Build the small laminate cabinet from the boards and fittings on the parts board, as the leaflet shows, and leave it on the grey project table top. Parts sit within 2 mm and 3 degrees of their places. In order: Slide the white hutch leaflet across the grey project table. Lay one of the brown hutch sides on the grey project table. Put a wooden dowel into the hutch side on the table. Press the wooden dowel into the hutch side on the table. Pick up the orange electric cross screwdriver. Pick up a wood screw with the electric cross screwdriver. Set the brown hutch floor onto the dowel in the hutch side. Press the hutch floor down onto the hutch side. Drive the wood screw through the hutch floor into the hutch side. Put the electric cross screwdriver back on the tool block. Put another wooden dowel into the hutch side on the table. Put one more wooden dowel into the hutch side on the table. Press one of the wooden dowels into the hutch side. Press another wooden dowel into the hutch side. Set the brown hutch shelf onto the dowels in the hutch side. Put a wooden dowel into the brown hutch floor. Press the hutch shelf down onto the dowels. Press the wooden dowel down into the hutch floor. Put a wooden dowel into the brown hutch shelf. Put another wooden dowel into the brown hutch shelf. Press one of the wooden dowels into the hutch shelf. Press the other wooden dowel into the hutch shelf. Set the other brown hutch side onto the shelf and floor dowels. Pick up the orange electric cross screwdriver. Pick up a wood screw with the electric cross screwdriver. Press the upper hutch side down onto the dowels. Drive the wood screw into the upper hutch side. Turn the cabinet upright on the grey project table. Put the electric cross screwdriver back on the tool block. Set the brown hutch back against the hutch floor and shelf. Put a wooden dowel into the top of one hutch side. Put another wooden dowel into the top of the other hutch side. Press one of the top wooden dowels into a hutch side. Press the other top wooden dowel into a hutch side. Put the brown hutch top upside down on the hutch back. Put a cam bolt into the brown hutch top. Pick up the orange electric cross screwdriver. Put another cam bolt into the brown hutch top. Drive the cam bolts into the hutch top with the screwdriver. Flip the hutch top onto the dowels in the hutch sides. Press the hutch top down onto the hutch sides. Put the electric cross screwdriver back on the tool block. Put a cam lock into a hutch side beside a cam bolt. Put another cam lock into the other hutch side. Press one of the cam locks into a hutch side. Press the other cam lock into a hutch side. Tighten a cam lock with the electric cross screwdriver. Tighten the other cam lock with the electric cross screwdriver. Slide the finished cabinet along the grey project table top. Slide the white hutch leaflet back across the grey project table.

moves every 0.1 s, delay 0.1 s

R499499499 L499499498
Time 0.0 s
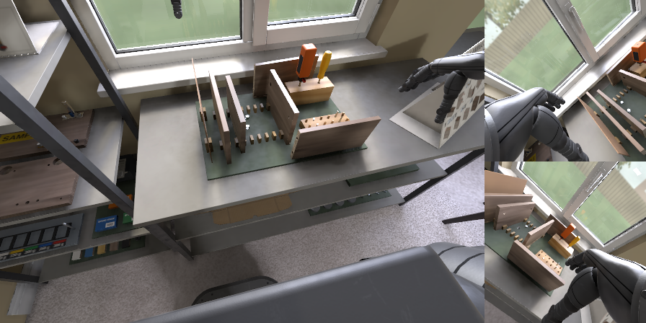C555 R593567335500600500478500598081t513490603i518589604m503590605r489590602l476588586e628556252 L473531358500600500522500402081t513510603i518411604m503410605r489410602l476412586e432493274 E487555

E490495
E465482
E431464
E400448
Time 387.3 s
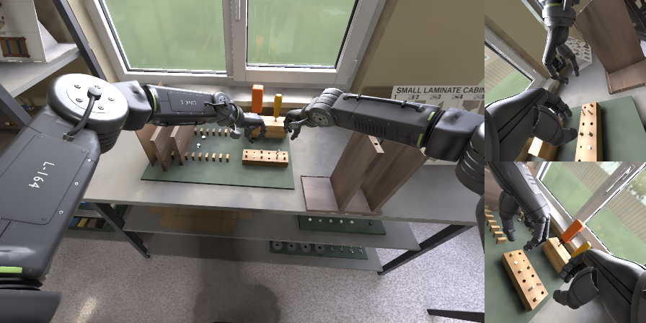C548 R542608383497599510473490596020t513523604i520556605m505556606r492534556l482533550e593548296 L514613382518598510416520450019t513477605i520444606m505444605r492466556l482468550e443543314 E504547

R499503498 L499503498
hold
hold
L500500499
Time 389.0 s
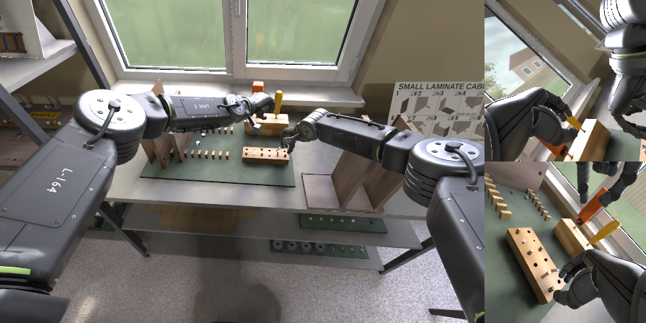C547 R543630387500600500472500596020t513523604i520556605m505556606r492534556l482533550e582562301 L523601401532583546444555438019t513477605i520444606m505444605r492466556l482468550e449551315 E504547

L475519512493479505500e529488497
L474525505489481507500e528492497
L474530498486484509500e522497497
L477533492483487509500e517503498
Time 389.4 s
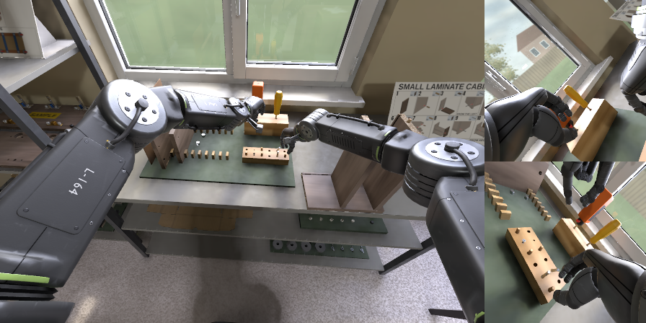C547 R543630387500600500472500596020t513523604i520556605m505556606r492534556l482533550e582563301 L515608405517588544457547423020t513477605i520444606m505444605r492466556l482468550e457546314 E504547

L479535485480491509500e509507499
L483536479478495508500e501515502
Re497499501 L487535474477498507500e491520502
L491532471478501505500e484524501
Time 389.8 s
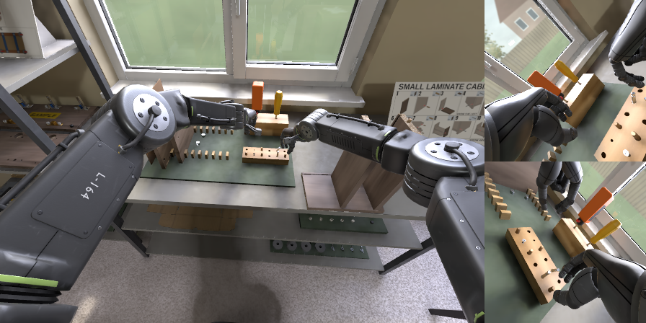C547 R543630387500600500472500596020t513523604i520556605m505556606r492534556l482533550e582562301 L508620401504597525463525411020t513477605i520444606m505444605r492466556l482468550e460547314 E504547

L494526473481503503500e484525501
L496519478485503502500e488523500
L497512483490503501500
L498507489494501501500
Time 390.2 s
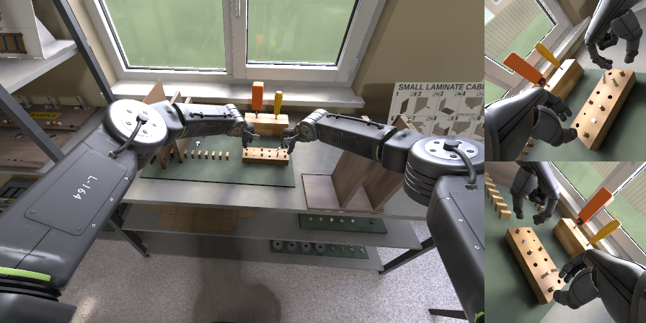C547 R543631387500600500472500596020t513523604i520556605m505556606r492534556l482533550e582562301 L506629393501600504460504408020t513477605i520444606m505444605r492466556l482468550e455555314 E504547

hold
L499501496
hold
hold
hold
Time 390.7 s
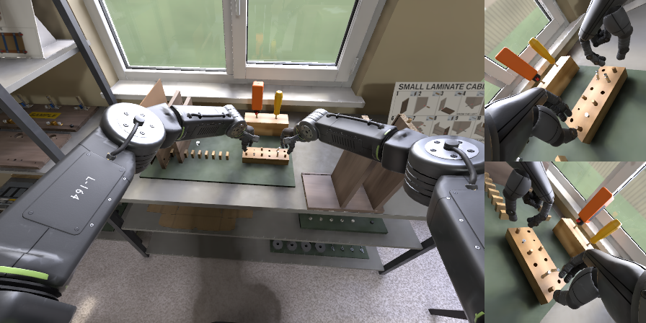C547 R543630387500600500472500596020t513523604i520556605m505556606r492534556l482533550e581562301 L506630391500600500459500409020t513477605i520444606m505444605r492466556l482468550e454556314 E504547

R499506498500501500500 L499506498499501500500e500515498
R499513498 L498514498e501524498
R499517498 L498518498
R499516498 L498518498
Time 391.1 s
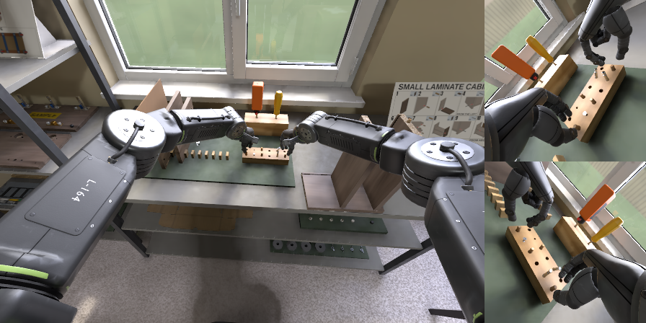C547 R543633388500600500473500596020t513523604i520556605m505556606r492534556l482533550e581563301 L506633391500600499459499409020t513477605i520444606m505444605r492466556l482468550e454559314 E504547

R500514498 L500515497
R501512498 L499513497
R500509498 L500508498
L499504498
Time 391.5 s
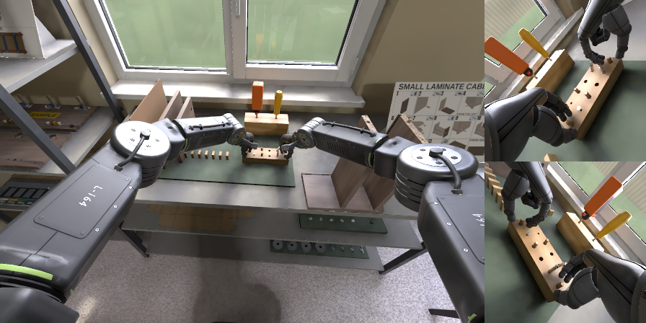C547 R543638387500600500473500596020t513523604i520556605m505556606r492534556l482533550e579566301 L506638390500600499459499409020t513477605i520444606m505444605r492466556l482468550e455564313 E504547

hold
hold
Rt500503500i500498500m500496499 Lt500497500i500504500m500503500
Rt500505500i500496500m500494499 Lt500494500i500506500m500505500
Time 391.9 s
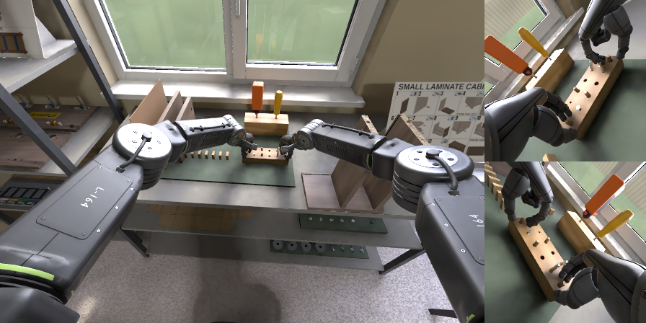C547 R543639387500600500473500596020t513523604i520556605m505556606r492534556l482533550e579567302 L506639391500600500459500409019t513477605i520445606m505445605r492466556l482468550e455565313 E504547

Rt500505500i500496500 Li500506500m500505500
Rt500504500i500496500m500496500 Lt500495500i500507499m500505500
Rt500504500i500496500m500496500 Lt500497499i500504499m500501499r500500499
Rt500501500i500499500m500501500 Lt500492497i499506498m500503498r500500498l501499498
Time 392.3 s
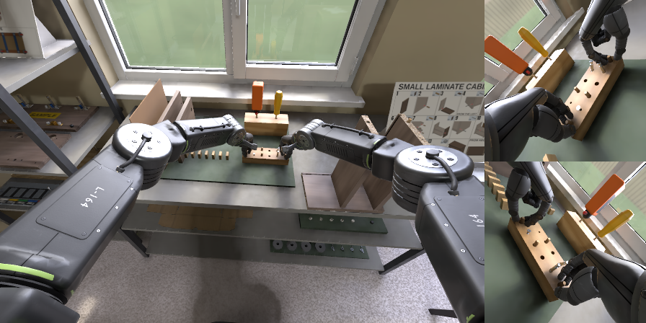C547 R543639387500600500473500596009t513528604i520551605m505549605r492534556l482533550e579567301 L506639391500600500459500409007t513470605i520451606m505451605r492466556l482468550e455565313 E504547

Rt500505498i500498499m500498499r500500499l500500499 Lm500503499r500500497
Rt500502500i500498500m500499500r499500500l501500500 Ll501500498
Rt500502500i500499500m500499500r499500500l501500500 Lm500503499r500500498l500500498
Rt500505498i499498499m500498499r500500498l500500498 Lr500500498l500500498
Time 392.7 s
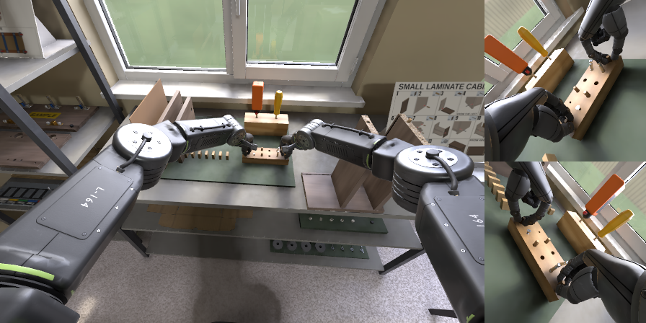C547 R543639387500600500473500596004t513532604i520548605m505548605r491534555l482533550e579567301 L506639391500600499459499409001t513466603i520454605m505452605r492466553l483467548e455565313 E504547

Rt500506498i499497499m500497499l500500498 Lr500500498l500500498
Rr500500497l500500498 Lr500500498l500500498
Rl501500498 Lr500500498
Rr500500498
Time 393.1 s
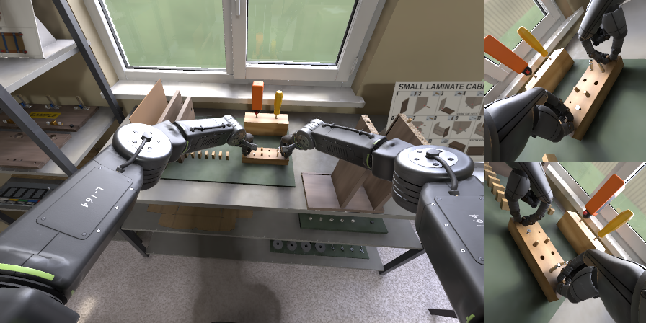C547 R543639387500600500473500596001t513534603i519548605m505547604r491534553l482533548e579567301 L506639391500600499459499409001t513466603i520454605m505452604r492466551l482467545e455565313 E504547

Rr500500498l501500498
Rr500500498 Lr500499499l500499499
hold
R499497498 L500497498
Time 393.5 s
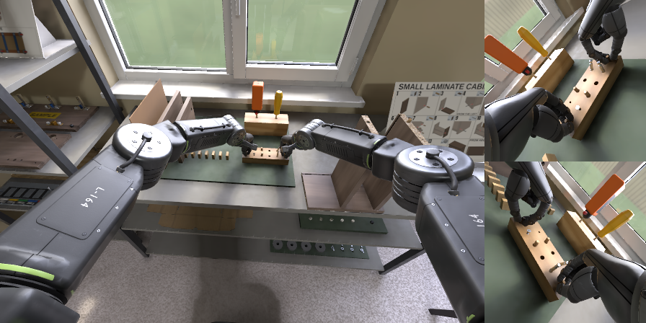C547 R543639387500600500473500596001t513534603i519548605m505547604r492533550l483533545e579567301 L506639391500600499459499409001t513466603i520454605m505452604r492466549l482466544e455565313 E504547

R499493498r500501499l500501499 L500494498
R500489498 L500490498
R500487499 L499487498
R500485499 L499485498
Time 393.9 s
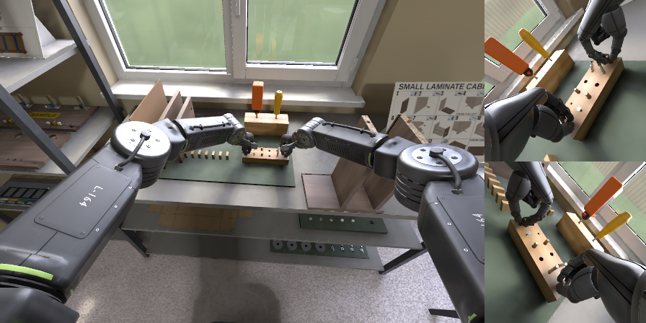C548 R543637387500600500473500596001t513534603i519548605m505547604r492534549l482534545e579566301 L506637390500600499459499409001t513466603i519454604m505452604r492465549l482466544e455564313 E504547

R499482498 L499481498
R499478498 L499478498
R500475498r500501499l500501499 L499476497
R499477498 L499477498
